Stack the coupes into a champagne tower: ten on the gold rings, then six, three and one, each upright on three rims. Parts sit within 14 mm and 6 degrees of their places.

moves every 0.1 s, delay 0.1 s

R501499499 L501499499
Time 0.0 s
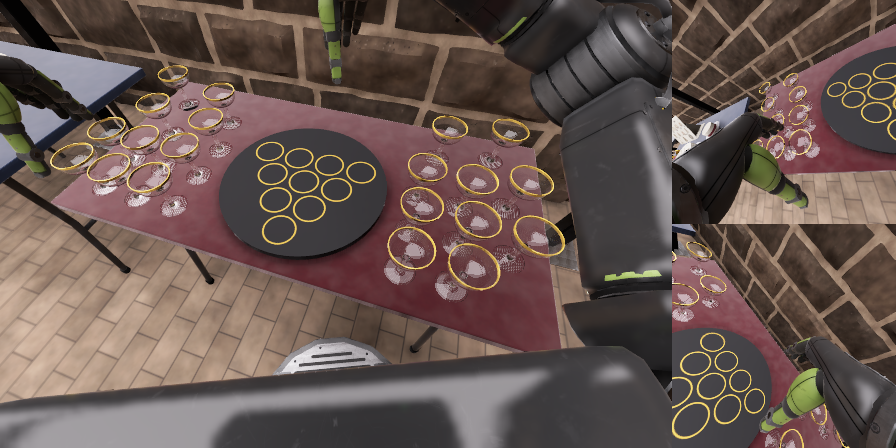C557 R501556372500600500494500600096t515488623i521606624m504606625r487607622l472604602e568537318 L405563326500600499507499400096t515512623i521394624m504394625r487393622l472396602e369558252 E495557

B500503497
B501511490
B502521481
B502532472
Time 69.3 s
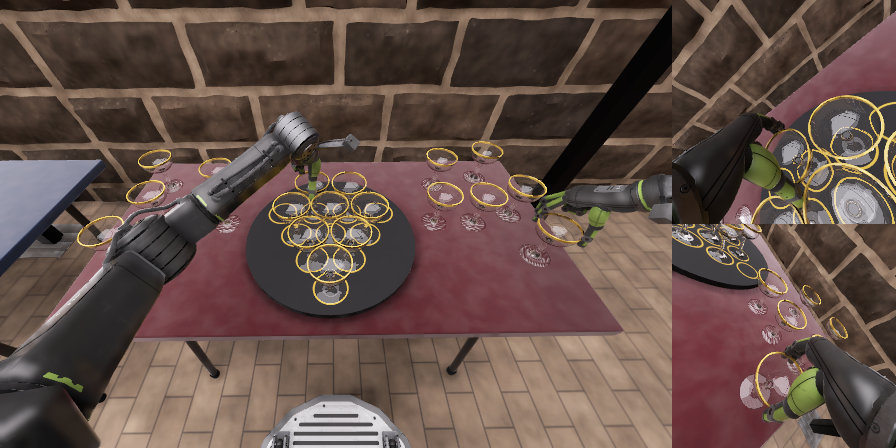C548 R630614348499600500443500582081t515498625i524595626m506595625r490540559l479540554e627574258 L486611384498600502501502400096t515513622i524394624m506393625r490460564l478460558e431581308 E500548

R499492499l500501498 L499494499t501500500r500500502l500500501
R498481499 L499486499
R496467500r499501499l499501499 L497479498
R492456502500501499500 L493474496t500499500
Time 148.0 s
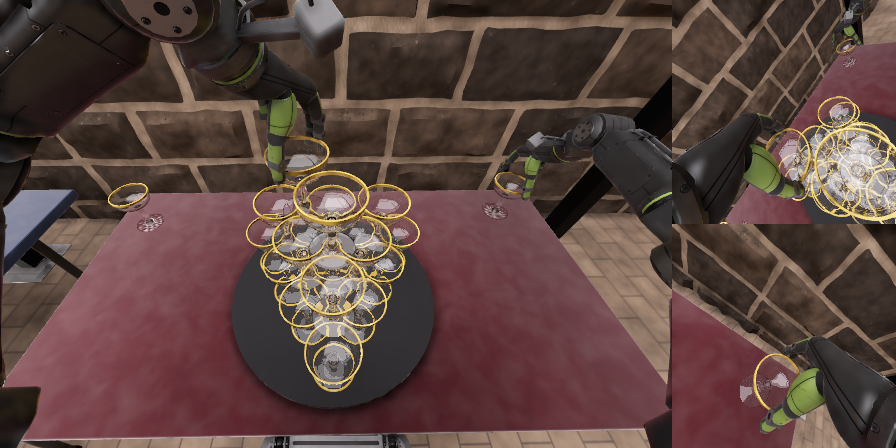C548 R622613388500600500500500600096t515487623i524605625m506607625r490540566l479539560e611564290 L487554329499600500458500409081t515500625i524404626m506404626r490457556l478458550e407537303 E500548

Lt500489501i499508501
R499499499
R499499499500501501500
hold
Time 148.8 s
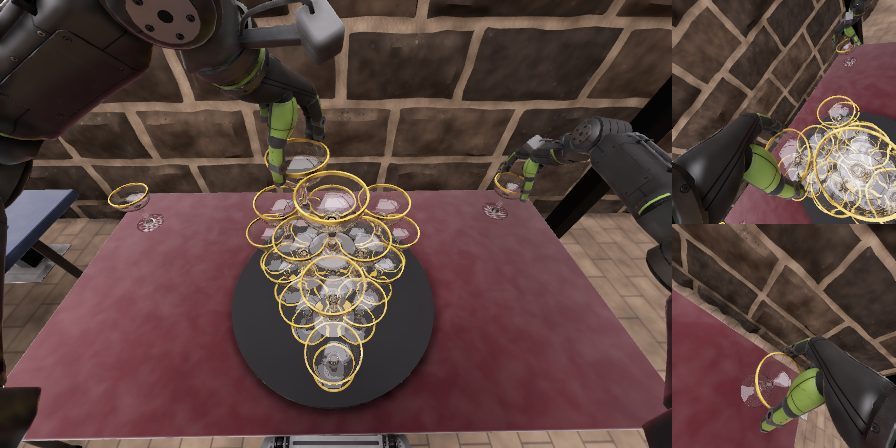C548 R622614388499600500500500600096t515490624i524601626m506603625r490540566l479539560e610565290 L488554329499600500458500409081t515501625i524404626m506404626r490457556l478458550e407538303 E500548

Rt500506501i500504499m500501500 Lt500503500i500497500m500497500
Ri500506500m500502500r500501499l500500499 Lt500504500i500496500m500495500
Rt501508502i499500501m500500501r500500497l501500497 Lt500509498i500494499m500490500r500502504l501502502
Rt500511502m500495500 Li500494499m500492500r500501504l500502505
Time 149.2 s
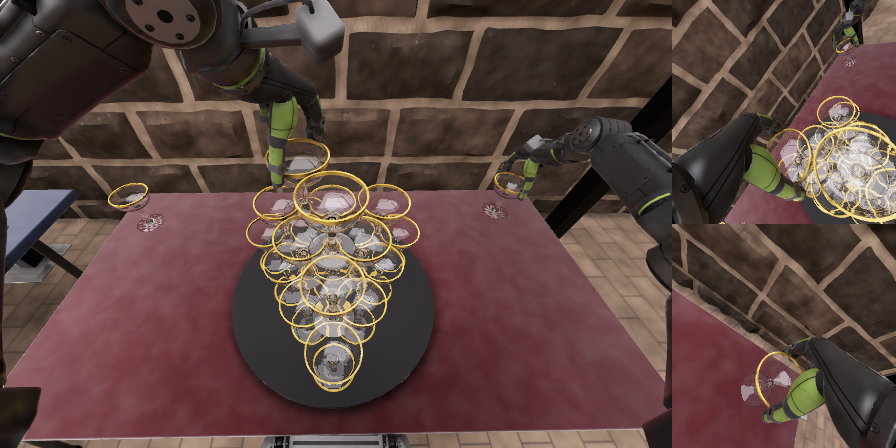C548 R622614388499600500500500600088t515498625i524602625m506599625r490540565l479539559e610565290 L488554329499600500458500409090t514505625i524400626m506400626r490457556l478458550e407538303 E500548

Ri500495502r500500497 Li500495499r500502507l500501504
Rt500511501i500493502m500495500r500500497l501500497 Lr500500504l500501506
Lt501501500r500500504
Ri499491502r500500497 Lr500500502l501501504
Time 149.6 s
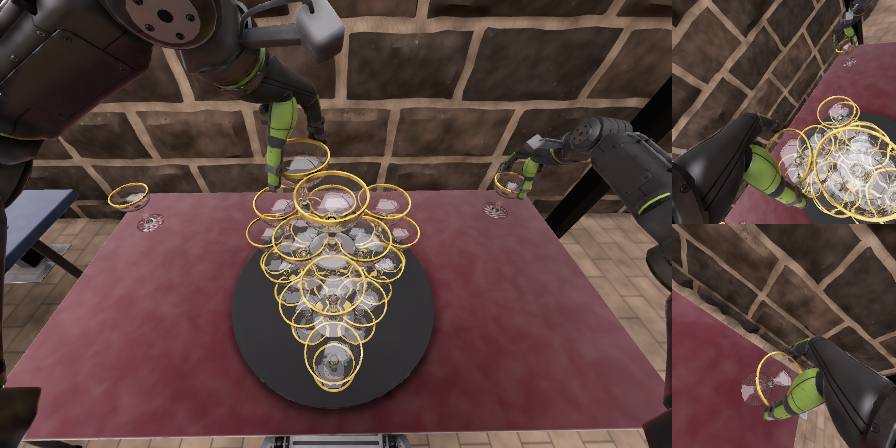C548 R622614388499600500500500600084t515500626i524601626m506597626r491540561l479539556e610565290 L488554329499600500458500409096t514512623i524395624m506394626r490459562l478461557e407538303 E500548

Ri499493501r500500497l500500498 Lr500500502
hold
Lr500501501
Rt501514501i500495501m500498500r499501498l500501498 Lr500501501
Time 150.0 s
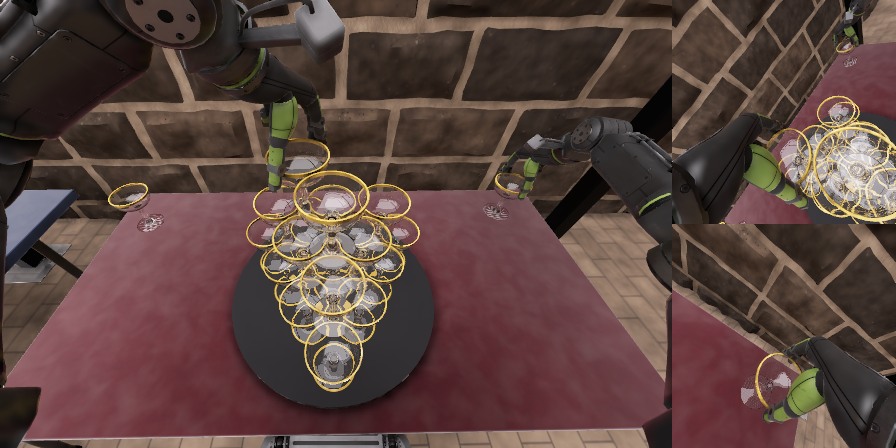C548 R622614388499600500500500600084t514498625i524599626m506595626r491540558l479539553e610565290 L488554329499600500458500409096t515512623i524395624m506394626r490460565l479461559e407538303 E500548

hold
R499497499 L499498499
R498489498 L499489498
R498477498r500502499l500501499 L498479499
R496463497500498499500 L492477501
R491453495500496499500e504478498 L484481504500499500500
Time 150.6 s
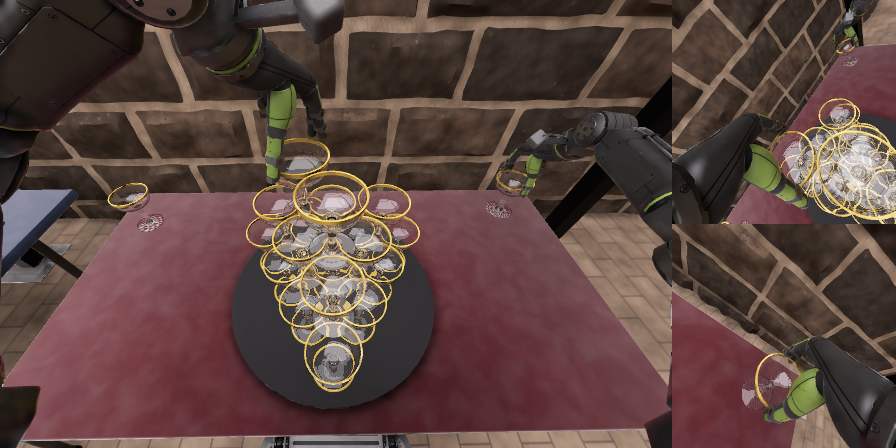C548 R622610388499600500500500600083t514499625i524599626m506595626r490541557l479540551e611563289 L487550329499600500458500409096t515512623i524395624m506394626r490460566l479461559e408535303 E500548

R485450492500496500500e506478495 L472495509500498500500
R479453488500497500500 L462509514500497500500e473512486
R472457485500496500500 L456517517500497500500e467518482
R468460483500495500500 L454518517501497500500
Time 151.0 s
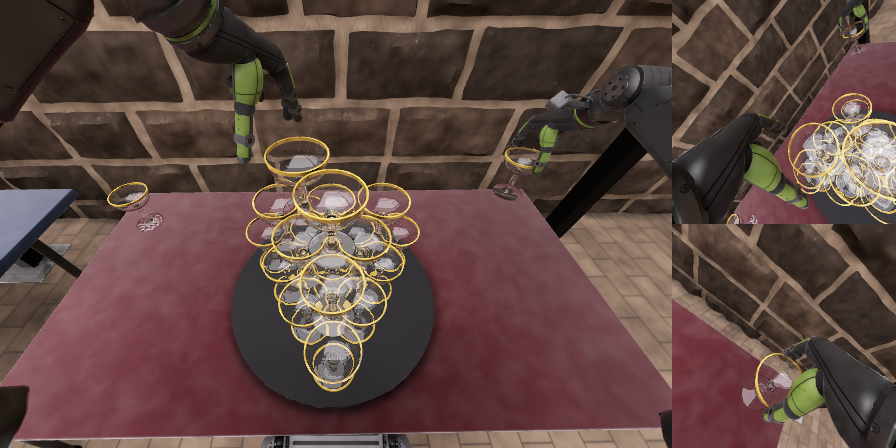C548 R616590385500600500495500600083t514499625i524599626m506595626r490542556l478541551e614554287 L476547333499600500461499408096t515512623i524395624m506394626r490460566l479461559e401536299 E500548

R466467480500496500500t502513502i499496501r500501500l500501500 L454519517500497500500
R463470478500496500500 L454519517500496500500
R461474478500495500500 L454519517501496500500
R459476478499495500500 L454519517501496500500
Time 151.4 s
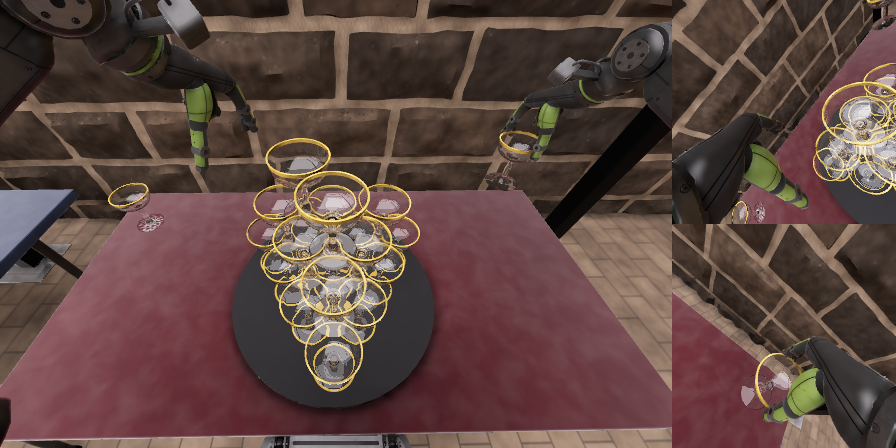C548 R601575377500600500489500599083t515499625i524599626m506595626r490543556l478542551e618550282 L457556342499600500466499406096t515512623i524395624m506394626r490460566l479461559e388545290 E500548

R458478476499495501500 L454520518500496500500
R457480476500495501500 L454519518500496500500
R457481476500495500500 L455519517500496500500
R458481477499495500500 L456518517501496500500
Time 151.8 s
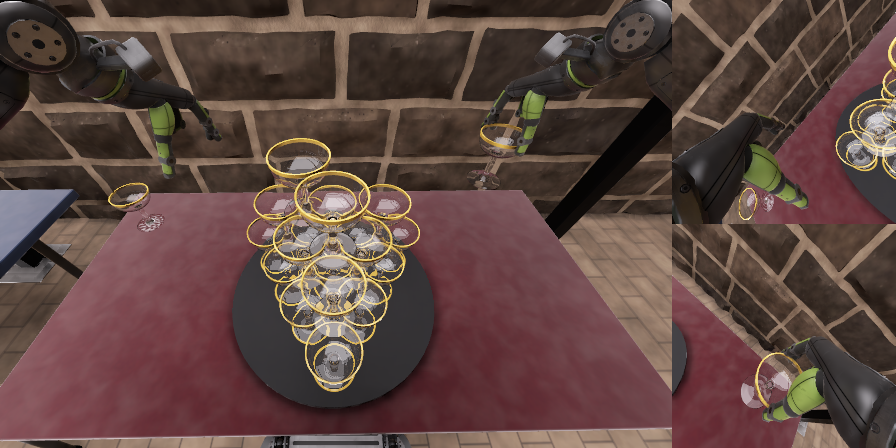C548 R583566367500600501481499598083t515499626i524600626m506595626r490543556l478542551e619548281 L437566350499600500471499404096t515512623i524395624m506394626r490460566l479461559e380552280 E500548

R458481477499495500500 L455519518501496500500e491504486
R458480476500495500500 L454519518500496501500
R458481476500495500500 L455519517500496501500
R458481477500495501500e488486511 L456519517501496500500
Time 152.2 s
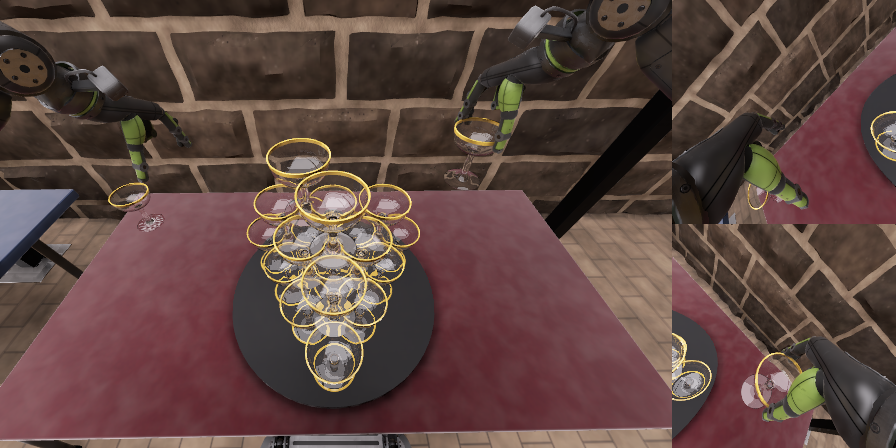C548 R564558357501600500474500597083t515499626i524600626m506595626r490543556l478542551e616544284 L417574359499600499477499403096t515512623i524395624m506394626r490460566l479461559e376555274 E500548

R458481477500495501500 L455518517501496500500
R459481477500495500500t500512501i499495501 L456518517501496500500
R460481476499495500500 L457520517501496500500
R459481476499496500500 L457522517500496500500
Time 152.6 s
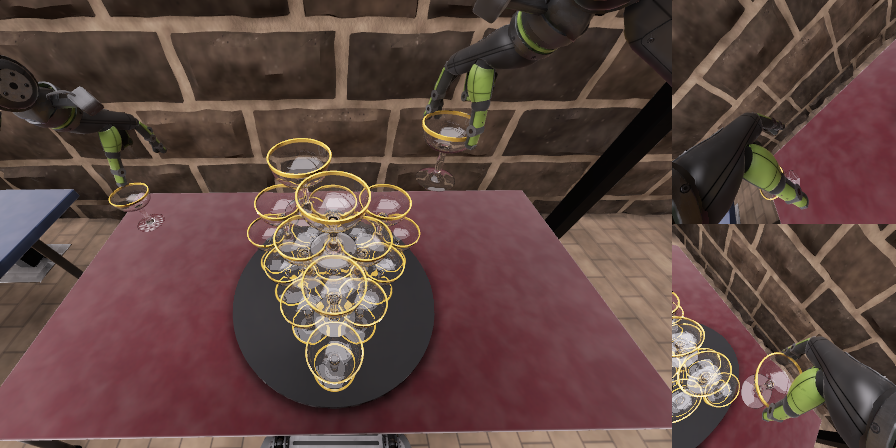C548 R545550348500600501467500594083t515499626i524600626m506595626r490543556l478542551e611538289 L397583367500600500483500402096t515512623i524395624m506394626r490460566l479461559e375558273 E500548

R459483477500496500500 L459524517500497500500
R459486476500496500500e477482512 L461526516501497501500
R461496477500496500500 L466530514501497501500
R465507480500497500500 L471530511501497501500
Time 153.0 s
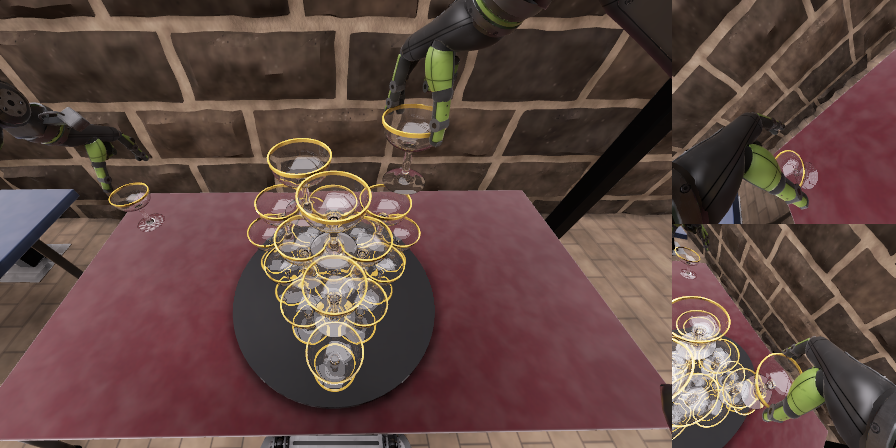C548 R526543337501600500461500592083t515499625i524600626m506595626r490543556l478542551e601531295 L378595375500600499488499401096t515512623i524395624m506394626r490460566l479461559e378561277 E500548

R475511485500498501500 L480525508
R485510490500499501500 L488518505500499500500
R494505494 L496508502500499500500
hold
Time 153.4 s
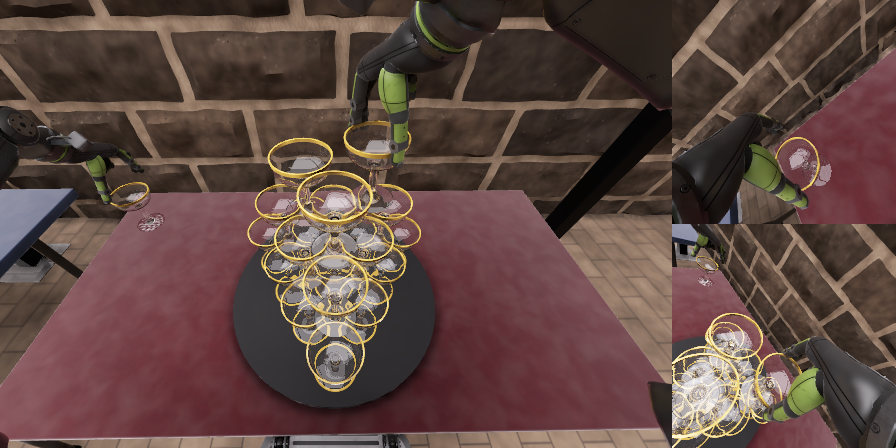C548 R514547331501600500458500591083t515499625i524600626m506595626r490543556l478542551e595529299 L368607379500600500490500400096t515512623i524395624m506394626r490460566l479461559e383564282 E500548

R501499498
hold
Rt499513501i500496501
hold
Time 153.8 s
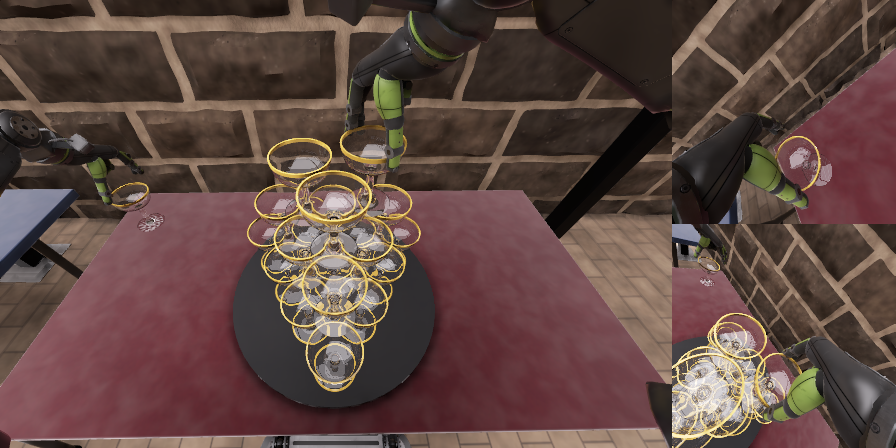C548 R513548331500600500458500591083t515499625i524600626m506595626r490543556l478542551e594530300 L368607379500600500491500400096t515512623i524395624m506394626r490460566l479461559e383564283 E500548

R502499499 L502498499
R503500499 L503497499
hold
R502499499t502512502
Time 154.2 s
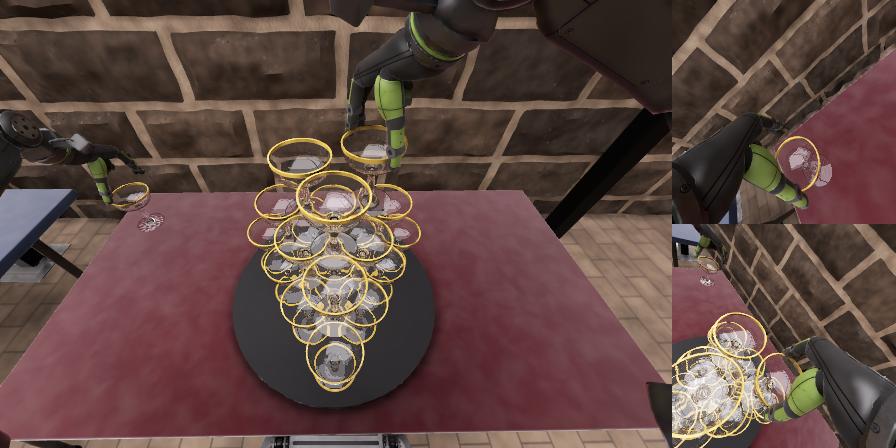C548 R514548331500600500458500591083t514499625i524600626m506596626r490543556l478542551e595530299 L368607379500600500491500400096t515512623i524395624m506394626r490460566l479461559e383564282 E500548

hold
hold
R498502498501499501500 L501505498
R496506497501499502500 L500511497
